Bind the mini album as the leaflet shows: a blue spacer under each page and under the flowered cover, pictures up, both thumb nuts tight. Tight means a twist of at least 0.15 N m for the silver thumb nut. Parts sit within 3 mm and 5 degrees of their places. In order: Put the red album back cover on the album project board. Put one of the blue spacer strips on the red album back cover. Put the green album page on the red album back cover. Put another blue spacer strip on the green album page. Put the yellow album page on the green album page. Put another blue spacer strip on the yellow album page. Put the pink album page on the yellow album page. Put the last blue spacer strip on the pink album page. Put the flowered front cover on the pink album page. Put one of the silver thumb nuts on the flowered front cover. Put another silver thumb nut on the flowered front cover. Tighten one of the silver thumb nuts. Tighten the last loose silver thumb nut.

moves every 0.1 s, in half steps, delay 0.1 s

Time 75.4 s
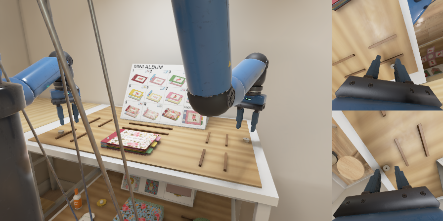C516 R576561415500600500422500563040e526516354 L404561424501600499432500427040e403521347

L455498509500422502500
L461500508500430502500
L478500504500458502500
hold
hold
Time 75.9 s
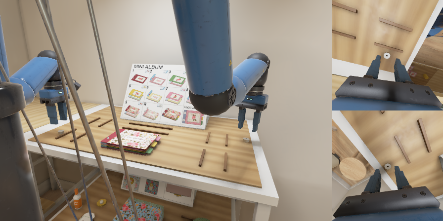C516 R576561415500600500423500564040e526516354 L394561426500600500482500402040e404521349

L500500500
hold
R500512502500506500500
R500536502502516500500
R500550502502518500500
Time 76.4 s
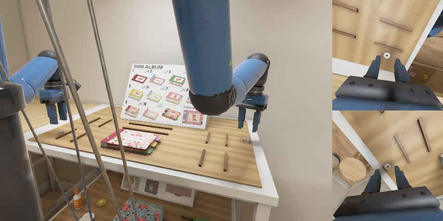C516 R576563416500600500425500566040e526516354 L394561426500600500482500402040e404521349

R500550500500510500500
R500534500500504500500
R500516500
hold
hold
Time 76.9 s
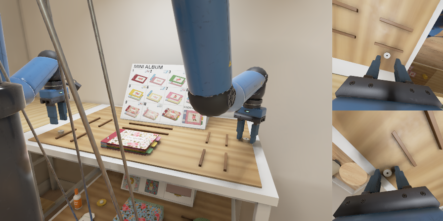C516 R576573416500600500430500572040e525516353 L394561426500600500482500402040e404521349

R500498500500500500477
hold
hold
R500500500
hold
hold
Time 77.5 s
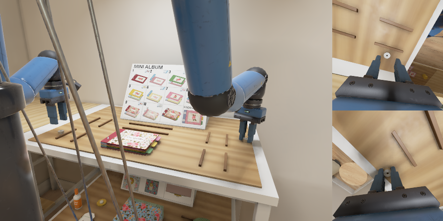C516 R576572416500600500430500572021e525516353 L394561426500600500482500402040e404521349

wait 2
R498476500
R494454501500498500500
R468448502500490500500
R440452504500482500500
R416470506500474500500
